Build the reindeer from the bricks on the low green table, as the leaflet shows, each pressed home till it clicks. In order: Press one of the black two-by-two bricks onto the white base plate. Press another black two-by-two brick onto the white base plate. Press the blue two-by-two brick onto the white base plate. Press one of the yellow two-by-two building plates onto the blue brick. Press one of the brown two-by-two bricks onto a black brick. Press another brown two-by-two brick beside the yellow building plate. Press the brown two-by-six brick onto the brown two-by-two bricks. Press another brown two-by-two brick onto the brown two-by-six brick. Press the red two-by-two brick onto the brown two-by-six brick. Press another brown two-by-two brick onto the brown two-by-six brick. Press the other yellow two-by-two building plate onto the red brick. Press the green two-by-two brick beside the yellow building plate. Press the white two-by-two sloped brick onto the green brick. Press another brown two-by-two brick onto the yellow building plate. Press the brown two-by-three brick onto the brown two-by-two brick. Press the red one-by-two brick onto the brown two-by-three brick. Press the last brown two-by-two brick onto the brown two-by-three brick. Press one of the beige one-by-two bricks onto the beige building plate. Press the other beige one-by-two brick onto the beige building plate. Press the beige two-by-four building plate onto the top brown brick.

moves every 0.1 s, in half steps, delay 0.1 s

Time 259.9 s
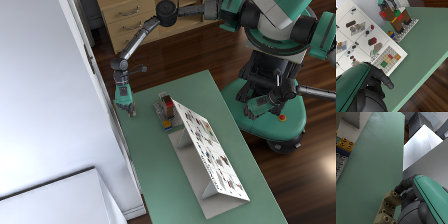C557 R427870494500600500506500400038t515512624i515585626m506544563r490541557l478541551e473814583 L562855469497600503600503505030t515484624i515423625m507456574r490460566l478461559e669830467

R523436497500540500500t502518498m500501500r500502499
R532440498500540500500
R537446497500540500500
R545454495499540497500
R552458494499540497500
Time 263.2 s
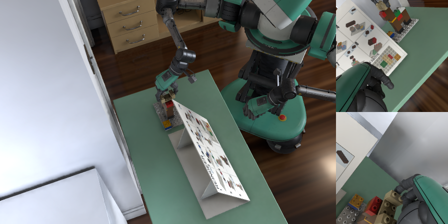C557 R471844489500600500408499460038t514512624i516585625m506545563r490543556l478542551e475799583 L562855469497600503600503505030t515484624i515423625m507456574r490460566l478461559e669831467

R500494500
hold
hold
hold
hold
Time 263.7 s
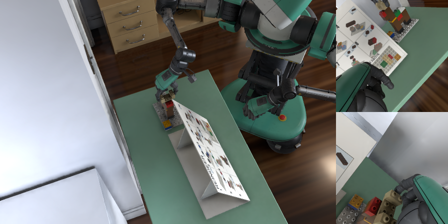C557 R471843489500600500408500460038t515512624i516585625m506545563r490543556l478542551e475799583 L562855469497600503600503505030t515484624i515423625m507456574r490460566l478461559e669831467

R500500500501502503500
R502500501501504503500
R502504501
R502506501
R500508500
R500506500
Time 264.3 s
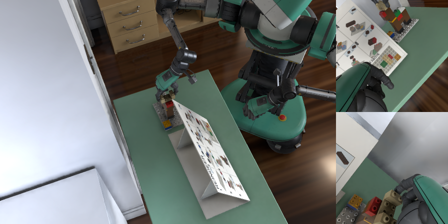C557 R471844489499600500408499462038t515512624i516585625m506545563r490543556l478542551e475799583 L562855469497600503600503505030t515484624i515423625m507456574r490460566l478461559e669831467

hold
hold
R500510500t503521497i501479498
R500514500t503523496i501476497e501498498
R499518502t503524496e500500500
R499520502
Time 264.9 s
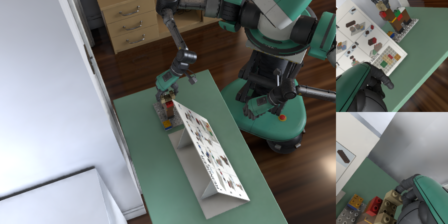C557 R471845489498600500408498462038t515512624i515585625m506545563r490543556l478542551e475799583 L562855469497600503600503505030t515484624i515423625m507456574r490460566l478461559e669831467

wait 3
R500512500
R500514500
R500516500
R500518500
hold
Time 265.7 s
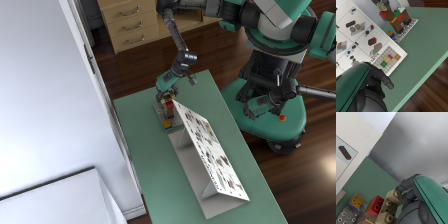C557 R471846489498600499408498462038t516513624i514585625m506545563r490543556l478542551e475799583 L562855470497600503600503505030t515484624i515423625m507456574r490460566l478461559e669830467

hold
R499518502t502529494i503470495
R499520502t502530494i503469495
R499522502
Rt503531494
Rt502531494
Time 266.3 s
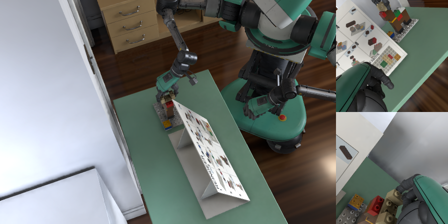C557 R471846489497600499408497462038t515513624i514585625m506545563r490543556l478542551e475799583 L562855470497600503600503505030t515484624i515423625m507456574r490460566l478461559e669830467

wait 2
R499526502
R499528502
R499530502
hold
R498532503
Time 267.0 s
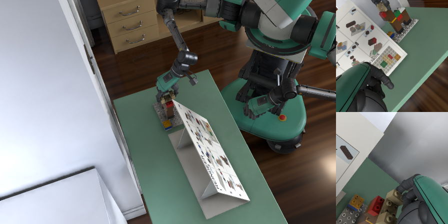C557 R471846489497600499408497462038t514513624i514585625m506545563r490543556l478542551e475799582 L563855470497600503600503505030t515484624i515423625m507456574r490460566l478461559e669830467

hold
hold
R499532502508502498500t504536491i505464492
R499532502512502500500t504537491i505463492
R500530500514500499500t504537490i505462491
R500530500514500499500
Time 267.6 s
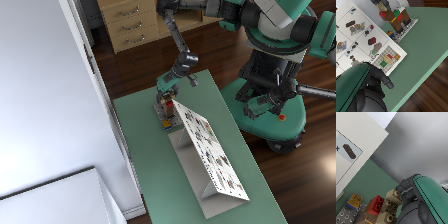C557 R471847489495600503408496462037t514513624i515584625m506545563r490543556l478542551e475798581 L563855470497600503600503505030t515484624i515423625m507456574r490460566l478461559e669830467

R499530502510500499500
hold
hold
R499520502
R500510500
R500504500
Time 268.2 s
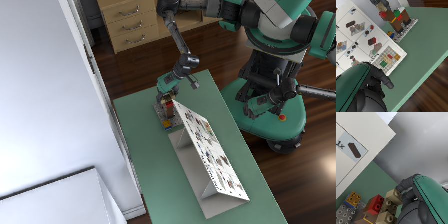C557 R471847489494600507408497462037t515513624i516585625m506545563r490543556l478542551e476798578 L562855470497600503600503505030t515484624i515423625m507456574r490460566l478461559e669830467

R500500500
R500498500
R500500500
hold
hold
hold
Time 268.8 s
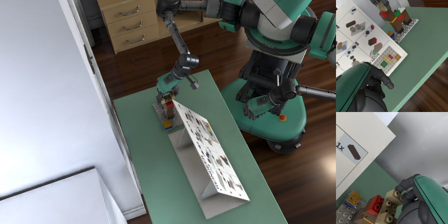C557 R471846489495600508408498462037t515513624i516584625m506545563r490543556l478542551e476797578 L562855469497600503600503505030t515484624i515423625m507456574r490460566l478461559e669830467

hold
R499502502
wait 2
R500502500
hold
Rt499514498i500485499
Rt495482499i499510499
Ri499512499
Rt495481498i499514498
Ri500506500
Rt499498500i500501501
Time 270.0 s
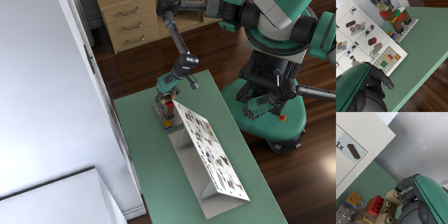C557 R471847489495600508408498462060t510495623i515596624m506545563r490543556l478542551e476798578 L562855469497600503600503505030t515484624i515423625m507456574r490460566l478461559e669830467

Rt500502500
Rt501503501i500498501
hold
hold
Rt500501500
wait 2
R500484500e504488498
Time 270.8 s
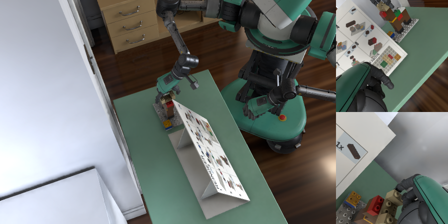C557 R471847489495600508408498462061t510495623i515596626m506545563r490543556l478542551e476798578 L562855469497600503600503505030t515484624i515423625m507456574r490460566l478461559e669830467

R500464500
R501438503500498500500i502500500
R505426508498496499500i504501500
R519426527497490498500t499502500i504501500
R532438552497486498500i504501500
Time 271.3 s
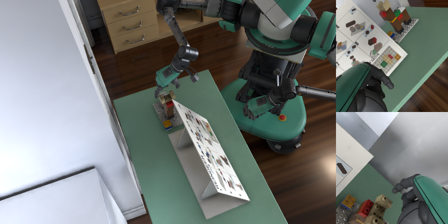C557 R472834490495600507408499460061t510495623i518596626m506545563r490543556l478542551e477794579 L562855469497600503600503505030t515484624i515423625m507456574r490460566l478461559e669830467

R544454571495484497500t500502501e497510571
R550468579496484495500e499516576
R553482583496484495500e500528577
R554486581496484495500t500501500e503532572
R550490577498484496500e504538563
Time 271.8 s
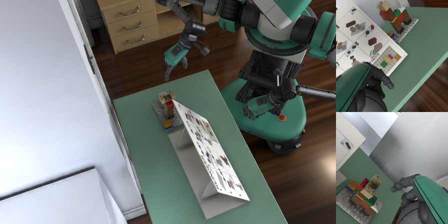C557 R484825508497600502415499448059t510498624i521597626m506545563r490543556l478542551e476797596 L562855469497600503600503505030t515484624i515423625m507456574r490460566l478461559e669830467

R543490565499486495500e505536550
R533492550500490496500
R524494538499492497500
R514498520
hold
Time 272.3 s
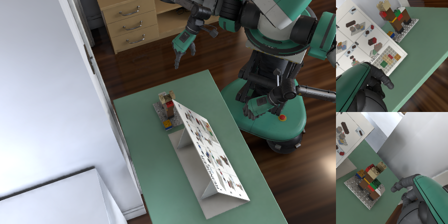C557 R492823521499600500420499440058t510498624i521597626m506545563r490543556l478542551e477805608 L562855469497600503600503505030t515484624i515423625m507456574r490460566l478461559e669830467

R500500500
hold
hold
hold
hold
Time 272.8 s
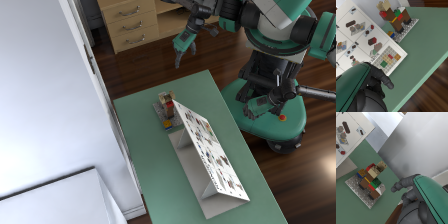C557 R493823522500600500421500439058t510498624i521597626m506545563r490543556l478542551e478806609 L562855469497600503600503505030t515484624i515423625m507456574r490460566l478461559e669831467

R500498500
hold
hold
hold
hold
